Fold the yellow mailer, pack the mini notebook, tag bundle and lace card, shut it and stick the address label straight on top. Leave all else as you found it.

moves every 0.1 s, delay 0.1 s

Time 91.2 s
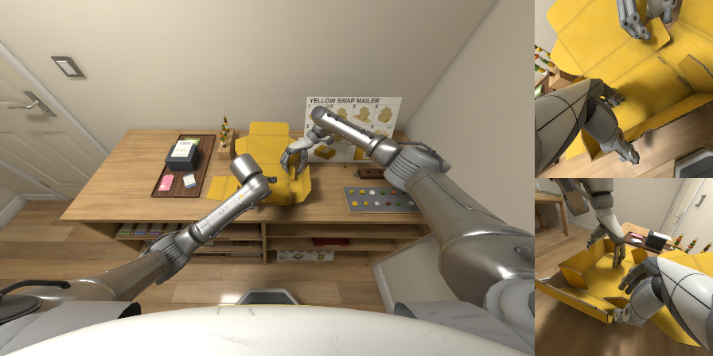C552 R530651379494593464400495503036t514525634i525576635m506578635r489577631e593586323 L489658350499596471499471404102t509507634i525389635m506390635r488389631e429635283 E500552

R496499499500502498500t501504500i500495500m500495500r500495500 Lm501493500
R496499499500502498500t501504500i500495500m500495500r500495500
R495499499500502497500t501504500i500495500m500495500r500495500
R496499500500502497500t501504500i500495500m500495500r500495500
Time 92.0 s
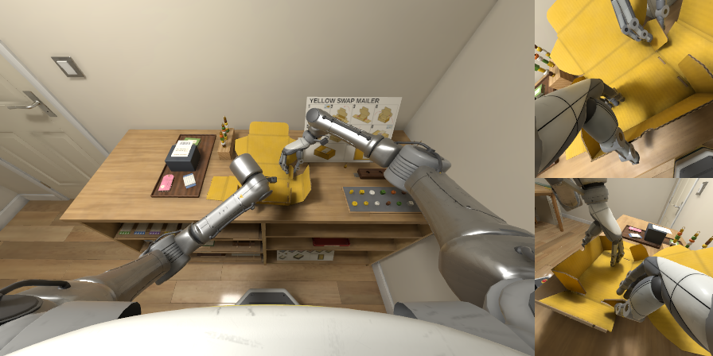C552 R527650379498593464400502509013t516535634i525564636m506565635r489564631e593585323 L489658350499596471499471404102t509507634i525389635m506390635r488389631e429635283 E500552

R495499500500502498500t501504500i500495500m500495500r500495500
R495500500500501498500t501504500i500494500m500495500r500495500 Lm501492500
R497500500500501498500t501505500i500494500m500495500r500495500
Rt501505500m500495500r500496500 Lm501491500
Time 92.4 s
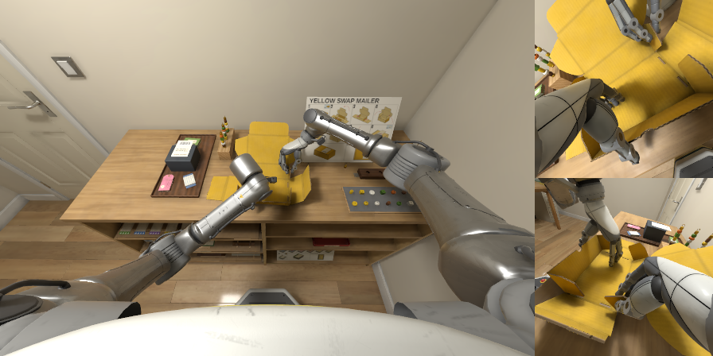C552 R525650379500593464401504511002t517539634i525557636m506558635r489558631e592585324 L489658350499596471499471404102t509507634i525389635m506390635r488389631e429635283 E500552

Rt500502500m500499500r500497500
R500500499t501510496i498494497m500498498r500498499
R498500497504501498500t502519492i497490495m500496497r500496498
R497500494508503496500t502523490i497488494m500495497
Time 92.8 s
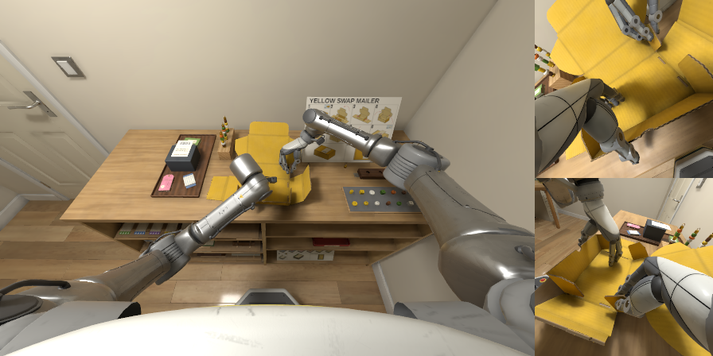C552 R525650379501594466401506512000t517541634i524555635m507557635r489557632e594584323 L489658350499596471499471404102t509507634i525389635m507390635r488389631e429635283 E500552

R497500490513503496500t502521492
R499500488517502498500t502521492m499495498 Lm501490500
R499501486518500499500t502521492e530501483
R499502486519500499500t502521492
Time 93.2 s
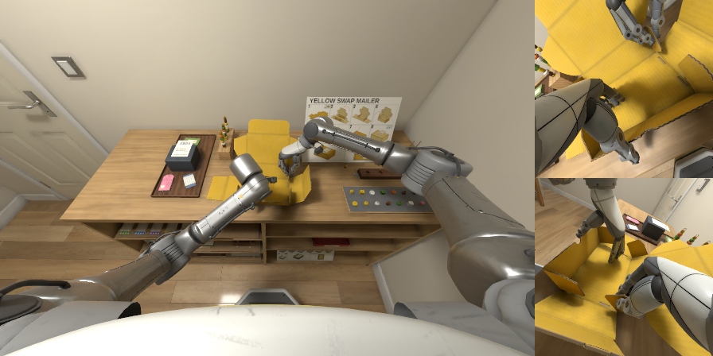C552 R525651375505599488401507516000t517542634i524555635m506557635r489557632e605585317 L489658350499596471499471404101t509507634i525389635m507389635r488389631e429635284 E500552

R499503486519500499500t502521491
R499504486519500499500t501521491
R499505487519500499500t501521491
R498506487519500499500t501520492i498488495r500495498 Lm500490500
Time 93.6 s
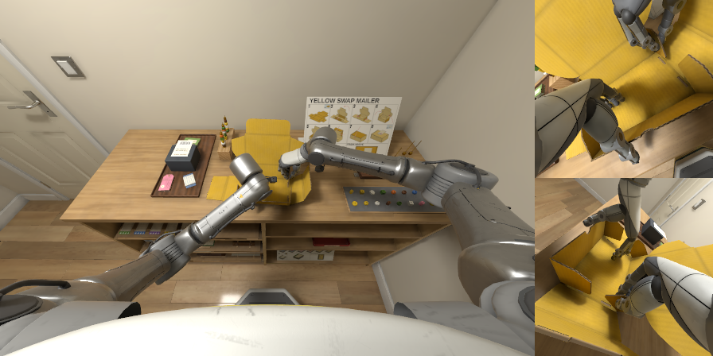C552 R524652372507599512402504517000t517542634i524555635m506557635r489557632e613587311 L489658350499596471499471404101t509507634i525389635m507389635r488389631e429635284 E500552

R499507487518500499500t501520492
R499508488519500499500t501520492 Lm500489500
R499508489518500499500t501521492 Lm501489499
R498508490515500499500t501521491
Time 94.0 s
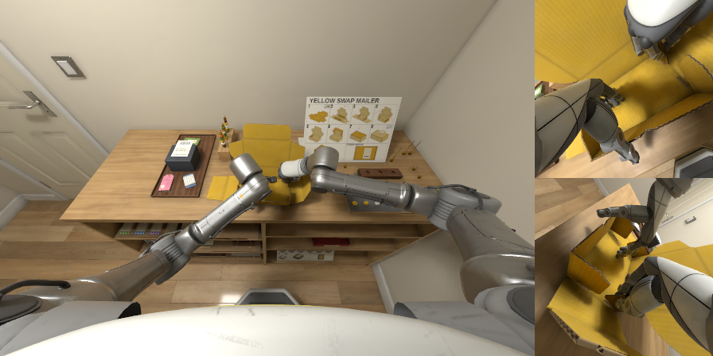C552 R524655368508591541402501517000t517542634i526555635m506556635r489557632e618600298 L489658350499596471499471404101t509507634i525389635m506389636r488389631e429635284 E500552

R498507493513500499500t501521491
R499506494511500499500t501521491
R500505497507500499500t501521492
R500506500t501521492
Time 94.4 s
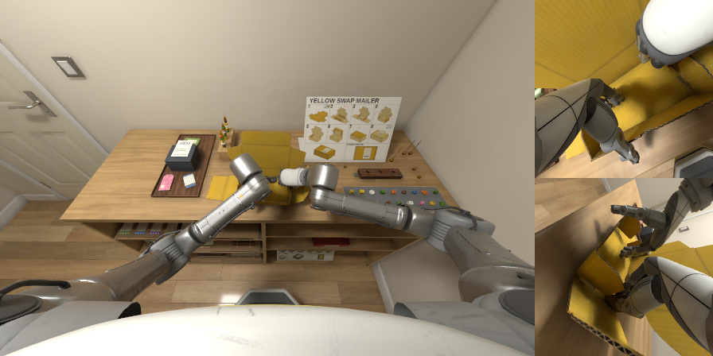C552 R524656366509583555401499517000t517541634i526555635m506556635r489556631e617609290 L489658350499596471499471404101t509507634i525389635m507389636r488389631e429635284 E500552

R500506501t501521492 Lm501489499
R500507501t501521492 L499506499498500499500t500498500
Rt501521491m500496498 L498500500503500499500
Rt501521491 L497491500511500499500
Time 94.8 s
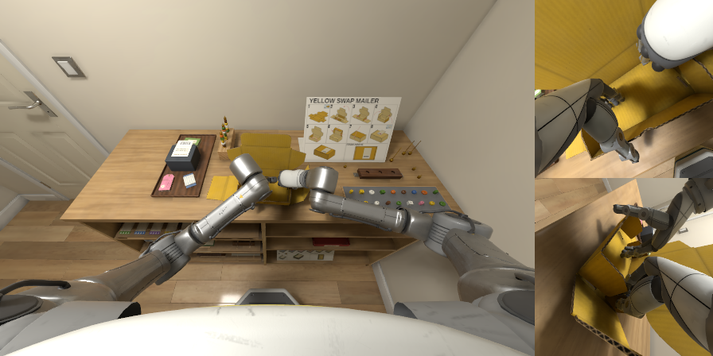C552 R523657366509583555401499517000t517541634i526554635m506555634r489555631e617609290 L489658350499596472499472404101t509505634i525389635m507388636r488389631e429635284 E500552

Rt501521492 L496485502516500500500t500501500m500497499
Rt501521492 L495485502518500500500t499503500m499507501
Rt501521492m500497499 L493486503519499500500t499504500m499509501
Rt501521492i497490496 L491488503519498500500
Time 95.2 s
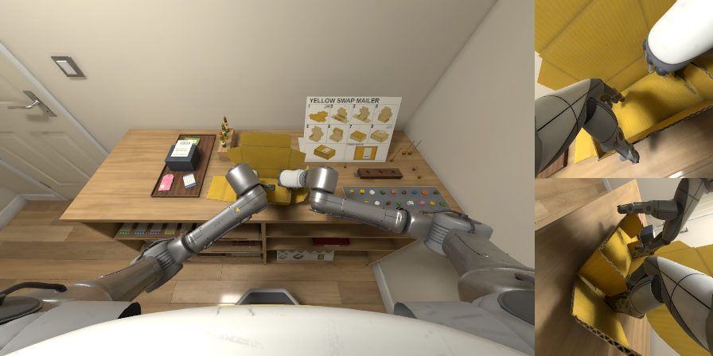C552 R523657366509583555401499517000t517541634i526554635m506555634r489555631e617609289 L487653352499600495499495400104t509507634i525389635m507383635r488389631e424636279 E500552

Rt501522492 L488489505519497500500m500504500
Rt501522492 L484490506518496500500e481500485
Rt500522491i497489495 L478493509512496500500m500501500e479497491
Rt500521491 L474497512504498500500
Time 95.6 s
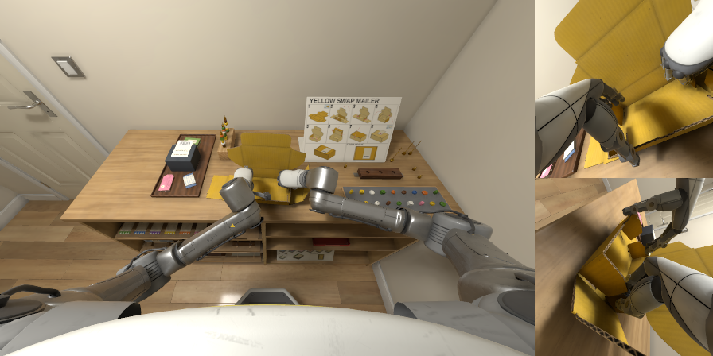C552 R523657366509583555401499517000t517541634i525555635m506556635r489555631e617609290 L480648356498597522505522403104t509510633i525389635m506389635r488389631e415637272 E500552

Rt500521491 L480499510
Rt500521492
R502506500t500521492 Lt500498501
Rt500521492 L500499499500500500500
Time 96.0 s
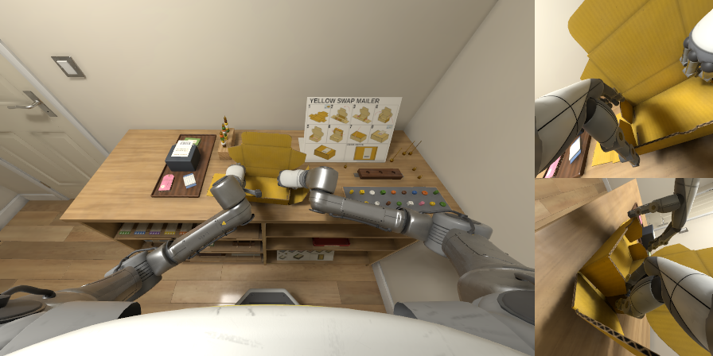C552 R523657366509583555401499517000t517541634i525555635m506555634r489555631e617609289 L475648358499597522505522403104t509510633i525389635m506389635r488389631e412636272 E500552

Rt500521492
Rt500521492 L500500500
Rt500521492 L500502504
Rt500521491 L501503509
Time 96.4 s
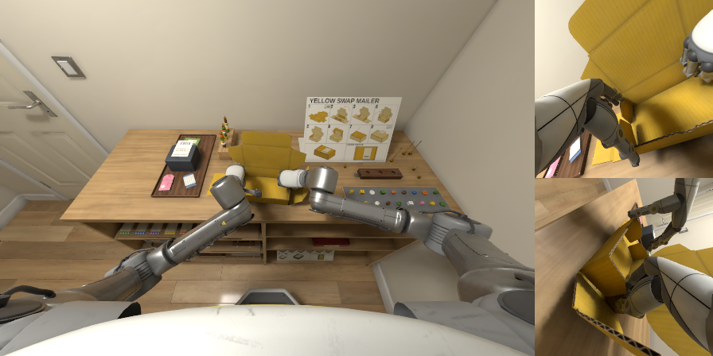C552 R523657366509583555401499517000t517541634i525555635m506555634r489555631e617609290 L475648359499598522505522403104t509509633i525389635m506389635r488389631e412636273 E500552

Rt500521492 L500505508t500498501
Rt500521492 L500507503
Rt500521492 L500508500
Rt500521492 L500507499
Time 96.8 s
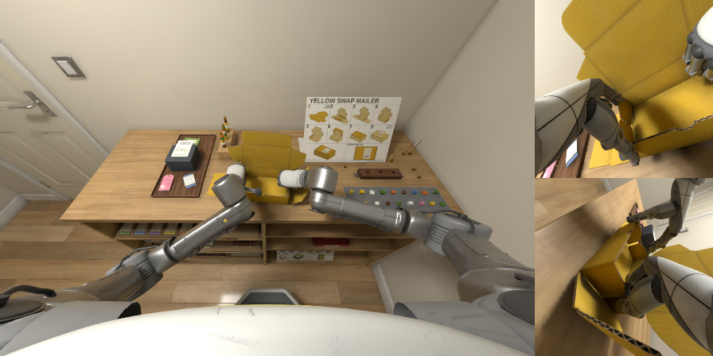C552 R523657366509583555401499517000t517541634i525555635m506555634r489555631e617609290 L475651361499597522505522403103t509508634i525389635m506389635r488389631e412636273 E500552

Rt500521492 L500507499
Rt500521492 L500509500
Rt500521492
Rt500521492
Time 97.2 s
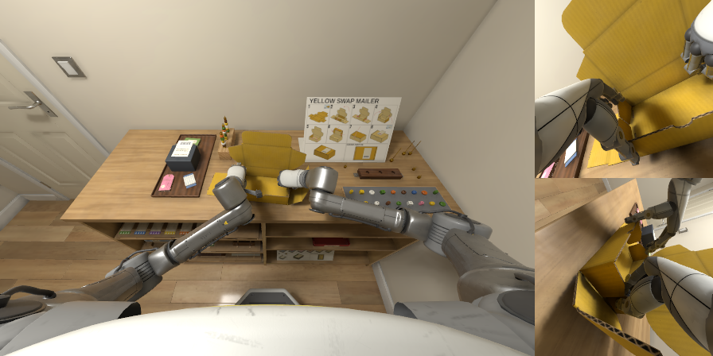C552 R523657367509583555401499517000t517541634i525555635m506556635r489555631e617610290 L475652362498597525505525403104t509508634i525389635m506387634r488389631e412636272 E500552

Rt499521492 Lm500503502
Rt499521492
Rt499518493i497490496m500497499 Lt500500499m501504502
R501504500t500508498i499496499m500499500r500499499 L499508501t500501500
R499500500500500500500t500499500i501500500m500501500r500501500 L499509501m501504502
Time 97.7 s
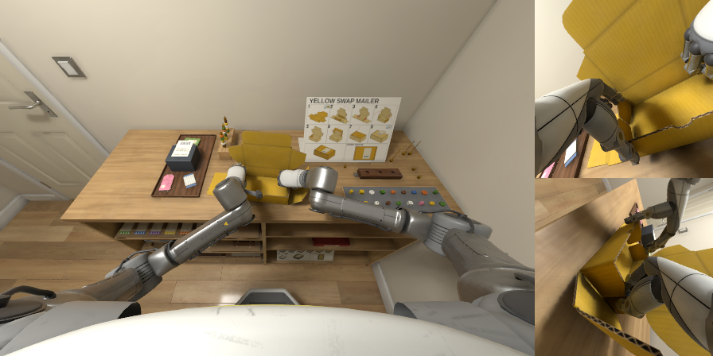C552 R523657367509583555401499517000t517541634i525555635m507556635r489555631e617610290 L475652362498597525505525403104t509508633i525389635m506387634r488389631e412636272 E500552

R499500500i501500500
Ri500501500r500501500 L500509500m501504503
Rt500500499m500501500r500501500 Lt500498500m501505503
R500499500t500499499i499502499m500503500r500503500
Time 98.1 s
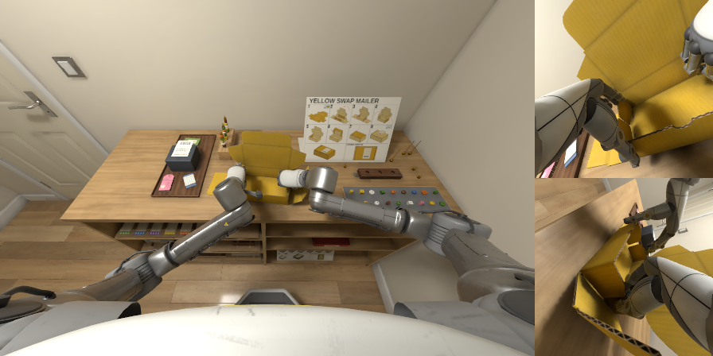C552 R523657367509583555401499517002t517539634i526557636m506557635r488556631e617610290 L475652362498596526505526404104t509509633i525389635m506387635r488389631e412637272 E500552

R499487496t499494500i500508499m500508500r500507500 Lt500498500
R498472490t498491500i500513499m500511500r500510500 Lm501506503
R499462488497499503500t498489500i500514500m500512500r500510500 Lt500498501
R501459491494498507500t498489501i500512501m500512501r500511500 Lm501507503
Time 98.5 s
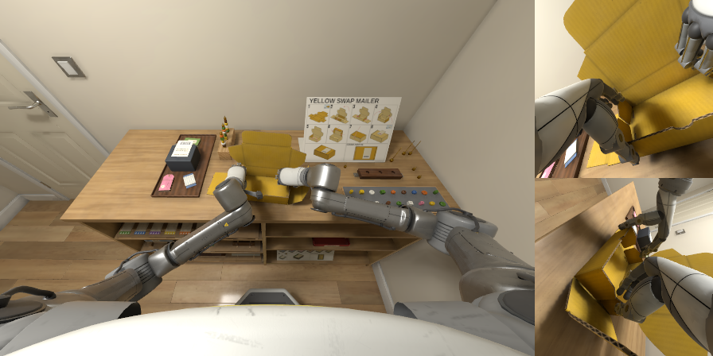C552 R523649364508583555401498517018t516532634i525567635m507566635r488565631e618608291 L475652362498596527505527404104t509508633i525389635m506387635r488389631e412637271 E500552

R502459494492497508500t498489501i500511501m500512501r500512501 Lt500498500
R503460495491497509500t498489500i500511500m500511500r500513501 Lt500497500m501508502
R508467497489496511500t498489500i499511500m500511500r500514500 Lt500497500
R514475499487495513500t498489500i499511500m500511500r500513500 Lm501508502
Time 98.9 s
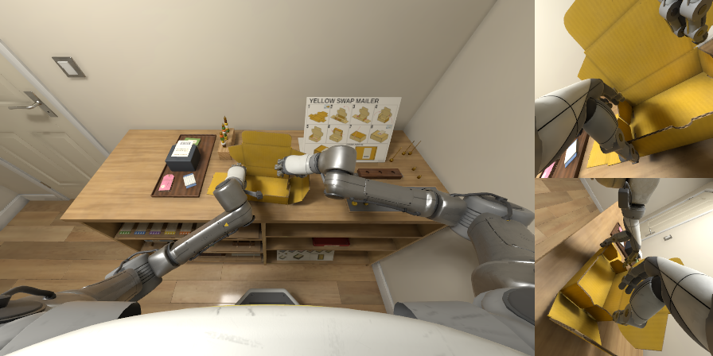C552 R524632360493590544402486513050t513517634i525583635m507583635r488582632e628591294 L475652362498596527505527404102t509506633i525389635m506387635r488389631e412637271 E500552

R518481500486495514500t498489500i500510500m500511500r500512500 Lm501509502
R519485501486495514500t498489499i500510500m500511500r500511500
R523490503486496514500i500508500m500509500r500509500e516462497
R526495504486496514500t499496500m500505500e511483492
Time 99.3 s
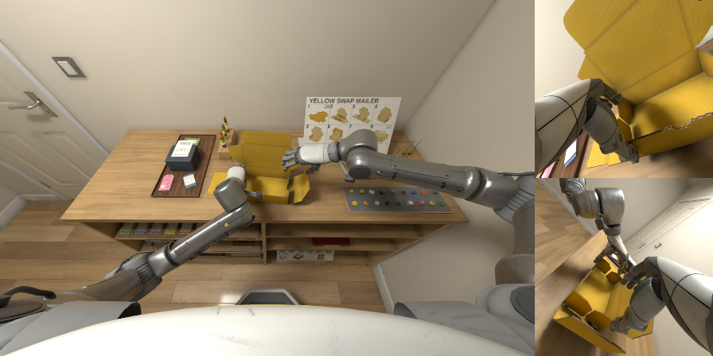C552 R532625359472593524405469510077t511503634i525596636m507597635r488597632e637572293 L475651362498596527505527404102t509506633i525389635m507387635r488389631e412637271 E500552

R527503504487496514500t500499500r500502500e505507489 Lm501510502
R526512505488495514500t500501500i500501500e499525489
R515523504491496510500e493531494
R501532503495498505500e488528501
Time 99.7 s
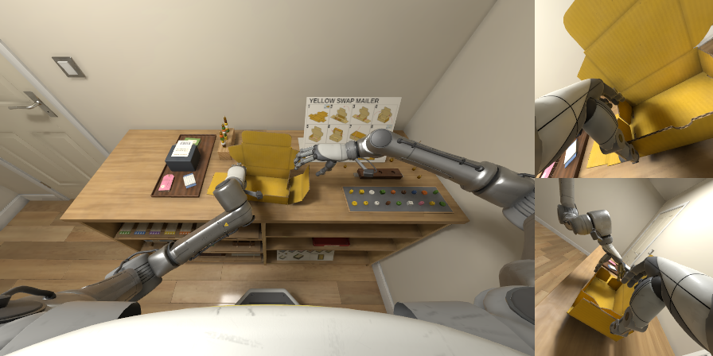C552 R540628360455589509412455511079t511503634i525598636m507599635r488599632e638576289 L475651362498596527505527404102t509506633i525389635m507387635r488389631e412636271 E500552

R494527502498500501500 Lm500511503
R495513501
hold
hold
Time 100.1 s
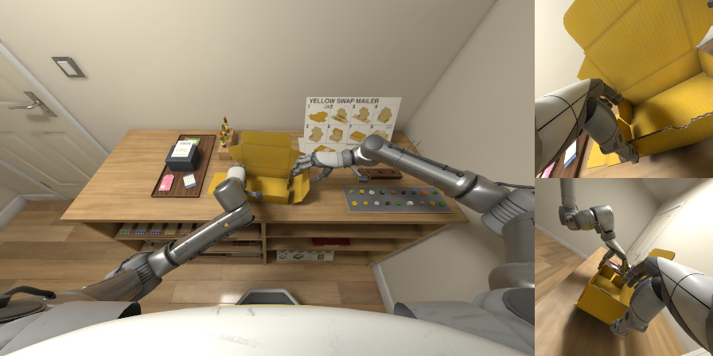C552 R539637360453588506413453511079t511503634i525598636m507599635r488599632e635585290 L475652362498596527505527404102t509506633i525389635m507387635r488389631e412637271 E500552

hold
Lm500512502
R496499500
R487496501 Lm501512502
R478492502
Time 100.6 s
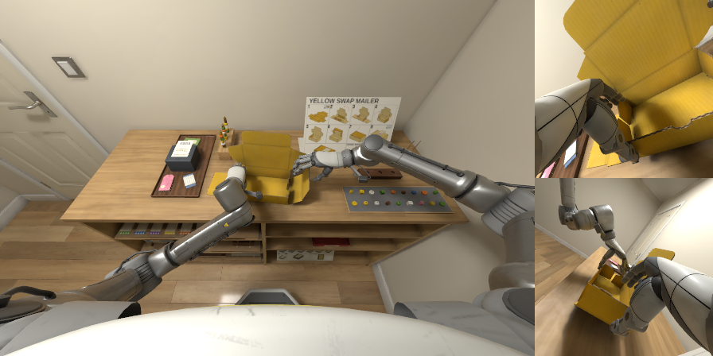C552 R538637360453588506413453512079t511503634i525598636m507599635r488599632e634584291 L475652362498596527505527404102t509506633i525389635m506388635r488389631e412637271 E500552

R472486503
R469483503500501500500
R465484504e488491521 Lm500512503
R461489505e483494524
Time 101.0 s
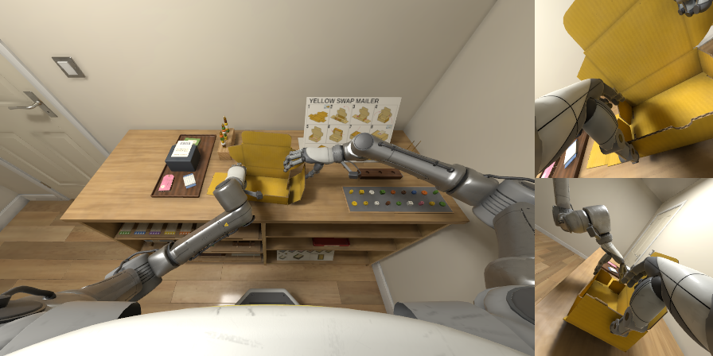C552 R527631362454588506413453512079t511503634i525598636m507599635r488599632e630582298 L475652362498596527505527404102t509506633i525389635m507388635r488389631e412637271 E500552

R459496505e479498525 Lm500513503
R459503505 Lm500513502
R464509505t500501500
R471514504501500500500t500502500 Lm500513502
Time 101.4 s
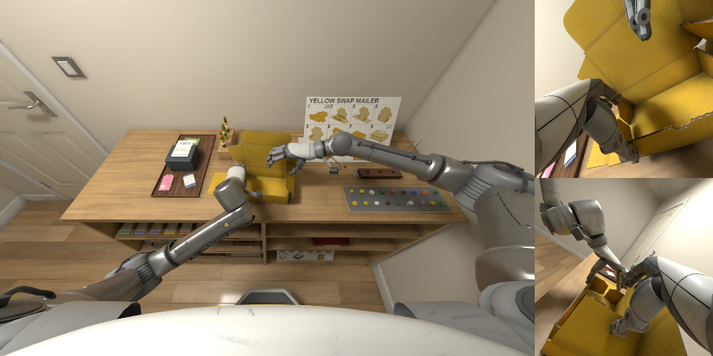C552 R510631364454588506412453512080t511502634i525598636m507599635r488599632e621582307 L476651362498596527505527404102t509506633i525389635m506388635r488389631e412636271 E500552

R481517502 Lm500513502
R488517501t501503501
R493519500t501504501 Lm500514502
R495522500500500499500
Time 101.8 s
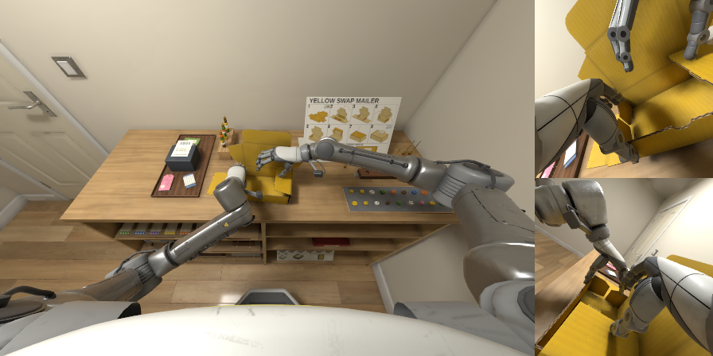C552 R504636365454589506412454512080t511502634i525598636m507599635r488599632e616586309 L476651362498596527505527404102t509506633i525389635m506388635r488389631e412636271 E500552

R498526500499500493500e490501507
R500527500498500488500e489491513
R503526499498500485500t500499500e490488514
R505522499499500486500t500498499e491491511 Lm500515502
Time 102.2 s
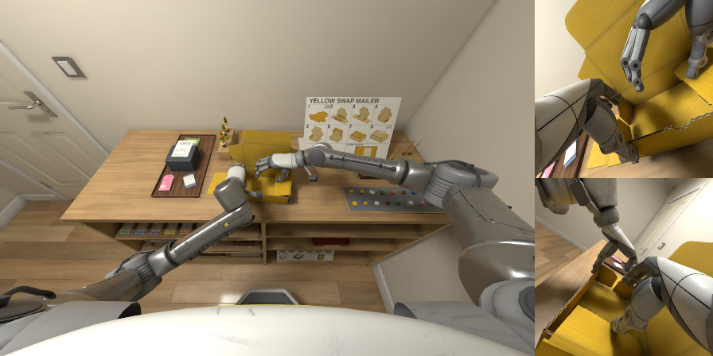C552 R503648365465594504407465512075t511507634i525598636m507599635r488599632e611585313 L476651362498596527505527404102t509506633i525389635m507387635r488389631e412637271 E500552

R503512499500501492500t500496499e495495506
R500498500500501499500
R495476500501500508500t499494500 Lm500516503
R497459500502500514500t499494500
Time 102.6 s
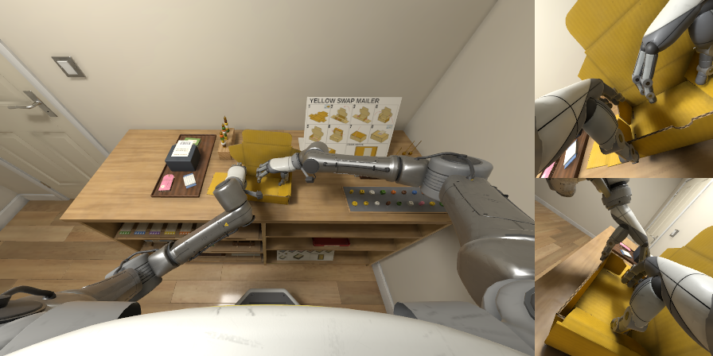C552 R504651365473596504405472513075t511507634i525598636m507599635r488599632e612583314 L476651362498596527505527404102t509506633i525389635m507388635r488389631e412636271 E500552

R513453498502500515500t499495500
R528459496502500513500
R533475495501500508500t500500499 Lm500516502
R531489495t500502500
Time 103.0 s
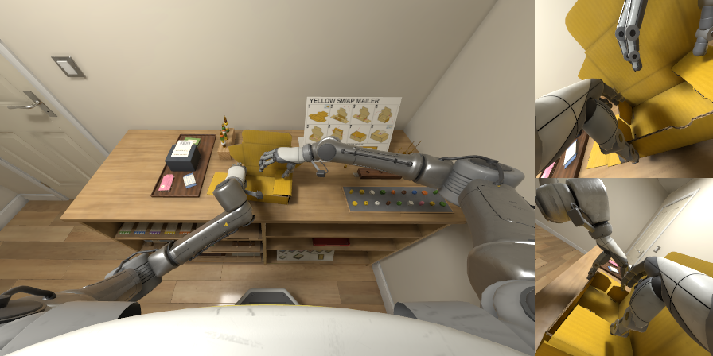C552 R509635364456590507411456512081t510501634i525599636m507599635r488599632e620581308 L476651362498596527505527404102t509506633i525389635m507388635r488389631e412636271 E500552

R529496496499499501500 Lm500517502
R529496496500500501500t500503500i500498500m500498500r500498500e516498483
R530496495502501503500t501506500i500495500m500494500r500495500e518499479
R530496495504502504500t501508500i500492500m500491500r500492500
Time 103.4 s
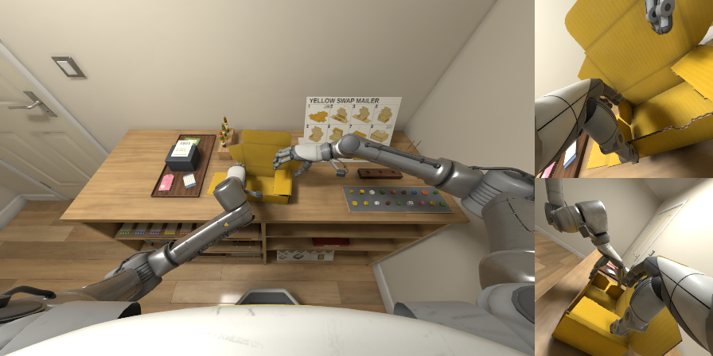C552 R522631362453588507413453512078t511503634i525598636m507598635r488599632e629581299 L476651362498596527505527404102t509506633i525389635m507388635r488389631e412636271 E500552

R530498495504503505500t502510500i500490500m500489500r500490500
R530498495504503505500t502511500i500489500m500489500r500489500
R530498495504503505500t502510500i500495500m500495500r500494500
R528500496505503506500t500503500i500495500m500495500r500495500 Lm499517502
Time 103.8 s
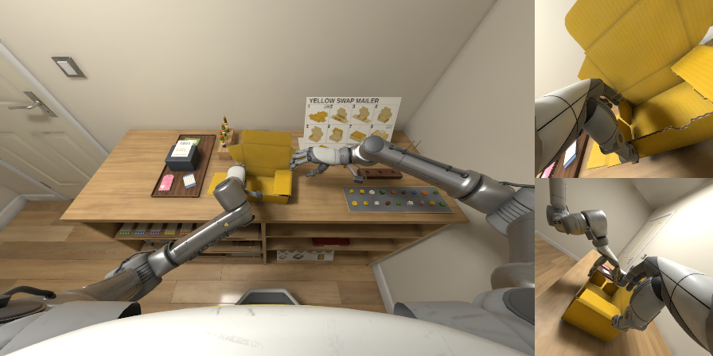C552 R535630361448584515417446512055t513515634i525586636m507586635r488587632e636584287 L475651362498596527505527404102t509506633i525389635m507388635r488389631e412636271 E500552

R527507498506503506500t500502500i500496500r500496500
R524515499506503507500t500503500m500498500e501523475
R518522501505504507500t500499500i500499500r500499500e495528479
R511526503505504506500t500501500e489532483
